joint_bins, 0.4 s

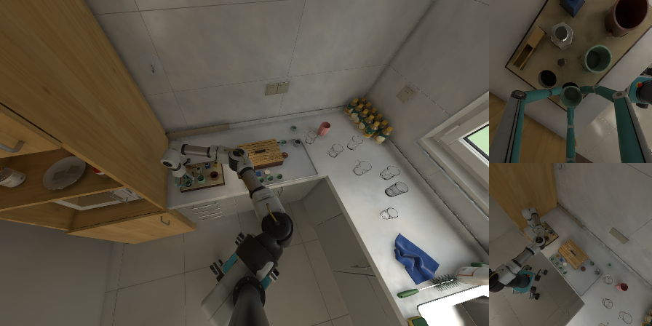R joints 78 27 -78 64 -104 90 61, 647 -111 66, 0 0 -100, -91 42 0, 41, tips 0 -26 199, 24 14 199, -23 14 199. Torso joints 363. Base. Head -46 59. Camera 53 -55 1072, 36 -37 -86, -72 -70 0

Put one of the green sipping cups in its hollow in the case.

123 127 127 125 126 122 126 38 128 128 128 128 128 128 128 128 128 128 128 128 128 128 128
